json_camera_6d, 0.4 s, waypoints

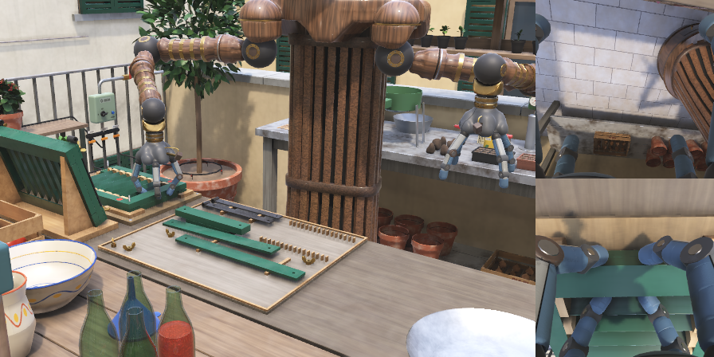R -378 44 2037, 0 95 30, -99 4 -15, 60, tips 0 -39 178, 37 -2 177, -2 40 177, -41 3 178. L 587 -23 1657, -1 95 31, -95 9 -29, 195, tips 0 110 179, 110 0 179, 0 -110 179, -110 0 179. Base. Camera 728, 1 -95 -31
{"right": {"position": [-0.378, 0.044, 2.037], "rotation": [0.154, 0.296, -0.943, -0.988, 0.042, -0.148], "gripper": 0.060, "thumb": [0.000, -0.039, 0.178], "index": [0.037, -0.002, 0.177], "middle": [-0.002, 0.040, 0.177], "ring": [-0.041, 0.003, 0.178]}, "left": {"position": [0.587, -0.023, 1.657], "rotation": [0.305, 0.297, -0.905, -0.952, 0.090, -0.292], "gripper": 0.195, "thumb": [0.000, 0.110, 0.179], "index": [0.110, 0.000, 0.179], "middle": [0.000, -0.110, 0.179], "ring": [-0.110, 0.000, 0.179]}, "base": [0.000, 0.000, 0.000]}

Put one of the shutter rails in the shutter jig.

{"right": {"position": [-0.379, 0.047, 2.037], "rotation": [0.151, 0.294, -0.944, -0.988, 0.046, -0.144], "gripper": 0.045, "thumb": [0.000, -0.036, 0.176], "index": [0.033, 0.000, 0.176], "middle": [-0.001, 0.036, 0.176], "ring": [-0.036, 0.001, 0.176]}, "left": {"position": [0.587, -0.023, 1.657], "rotation": [0.305, 0.297, -0.905, -0.952, 0.090, -0.292], "gripper": 0.195, "thumb": [0.000, 0.110, 0.179], "index": [0.110, 0.000, 0.179], "middle": [0.000, -0.110, 0.179], "ring": [-0.110, 0.000, 0.179]}, "base": [0.000, 0.000, 0.000]}
